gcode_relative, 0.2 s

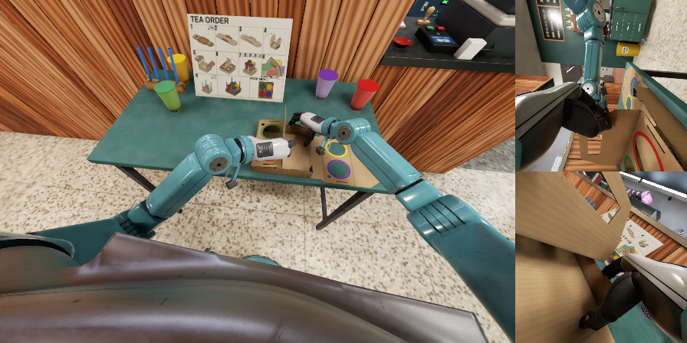R 637 -52 33, 25 24 -94, 68 65 34, 84, tips 14 -3 124, 21 96 125, 4 96 126. L 475 1 131, 71 -25 -65, -1 93 -36, 0, tips 15 -38 124, 21 -48 125, 4 -51 125. Base. Camera 146 13 533, 50 10 -86, 20 -98 0

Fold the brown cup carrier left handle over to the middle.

T1 G91 G1 X0.0 Y0.0 Z0.0 A0.0 B0.0 C0.0 S82.0
T2 G91 G1 X0.1 Y-0.4 Z-4.9
